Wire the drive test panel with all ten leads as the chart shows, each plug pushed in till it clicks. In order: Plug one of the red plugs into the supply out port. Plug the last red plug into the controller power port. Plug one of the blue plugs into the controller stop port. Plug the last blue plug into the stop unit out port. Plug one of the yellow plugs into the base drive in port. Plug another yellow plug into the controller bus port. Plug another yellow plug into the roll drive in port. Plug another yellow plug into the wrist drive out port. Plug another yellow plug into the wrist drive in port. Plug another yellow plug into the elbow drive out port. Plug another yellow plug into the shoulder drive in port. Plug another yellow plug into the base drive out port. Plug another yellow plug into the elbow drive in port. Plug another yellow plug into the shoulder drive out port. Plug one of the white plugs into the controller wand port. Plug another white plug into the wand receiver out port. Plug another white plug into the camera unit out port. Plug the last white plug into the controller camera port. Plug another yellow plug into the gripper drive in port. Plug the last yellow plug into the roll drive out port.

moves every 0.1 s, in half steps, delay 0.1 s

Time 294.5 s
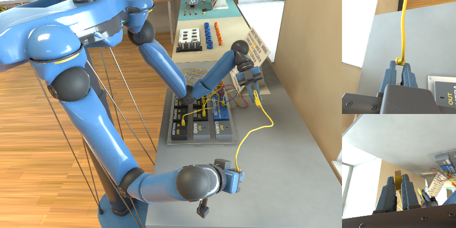C537 R535645362558561554422522558015e454659372 L575646453520568430408538512015e505660498

B487503507
B477506512
B467508517
B459510521
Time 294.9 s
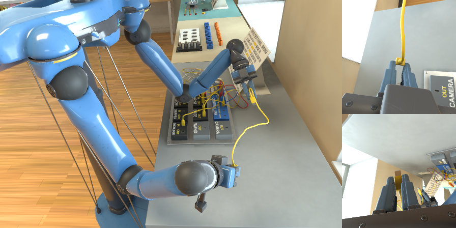C537 R533646369556561556420522556015e451659376 L570646461521569430408538510015e500660503

B452512525
B446513528
R497498500 B441513531
B438514533
